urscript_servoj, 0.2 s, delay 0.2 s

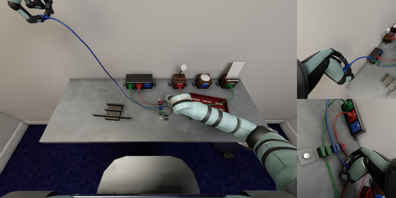R joints 37 39 -52 116 44 -98 72, 448 -122 2, 6 -23 -97, 93 37 -3, 2, tips 16 28 91, 16 48 91, 5 38 52. L joints -36 127 72 104 134 -78 55, 453 257 424, -2 -10 -99, -98 21 0, 5, tips 16 -26 91, 17 -50 91, 6 -38 53. Torso joints 245. Base. Head 0 50. Camera 132 1 557, 54 0 -84, 0 -100 0
servoj([0.6538, 0.6734, -0.9145, 2.0287, 0.7634, -1.7138, 1.2598]) # right
rq_move(248) # right
set_thumb([0.016, 0.028, 0.091]) # right
set_index([0.016, 0.048, 0.091]) # right
set_middle([0.005, 0.038, 0.052]) # right
servoj([-0.6329, 2.2095, 1.2636, 1.8174, 2.3312, -1.3640, 0.9589]) # left
rq_move(239) # left
set_thumb([0.016, -0.026, 0.091]) # left
set_index([0.017, -0.050, 0.091]) # left
set_middle([0.006, -0.038, 0.053]) # left
set_torso([0.245])
set_base([0.000, 0.000, 0.0000])
set_head([-0.0015, 0.8710])

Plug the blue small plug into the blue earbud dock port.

servoj([0.6528, 0.6939, -0.9084, 2.0341, 0.7696, -1.6824, 1.2383]) # right
rq_move(255) # right
set_thumb([0.017, 0.038, 0.087]) # right
set_index([0.017, 0.040, 0.086]) # right
servoj([-0.6359, 2.2147, 1.2606, 1.8238, 2.3224, -1.3519, 0.9643]) # left
rq_move(255) # left
set_thumb([0.017, -0.036, 0.086]) # left
set_index([0.017, -0.040, 0.086]) # left
